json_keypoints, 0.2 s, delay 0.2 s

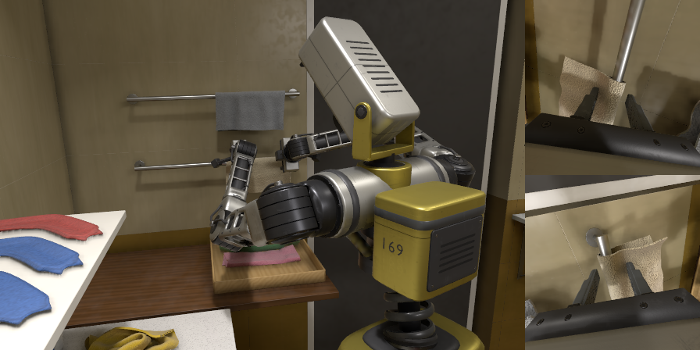R 647 -150 318, 89 -29 -34, -33 11 -94, 49. L 704 9 320, 90 -27 -33, 31 -11 94, 49. Base. Camera -470 559 571, 85 -47 -23, -49 -87 -3
{"right": {"points": [539.7, -116.0, 359.6, 658.2, -154.1, 350.6, 635.8, -146.6, 286.1]}, "left": {"points": [595.7, 41.5, 360.1, 715.0, 5.4, 352.5, 693.3, 13.1, 287.7]}, "base": [0.0, 0.0, 0.000]}

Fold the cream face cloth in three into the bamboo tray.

{"right": {"points": [554.3, -121.0, 357.3, 671.4, -158.7, 344.7, 652.2, -152.2, 288.5]}, "left": {"points": [610.4, 36.3, 358.1, 728.2, 0.7, 346.3, 709.5, 7.3, 290.0]}, "base": [-0.1, 0.0, 0.000]}
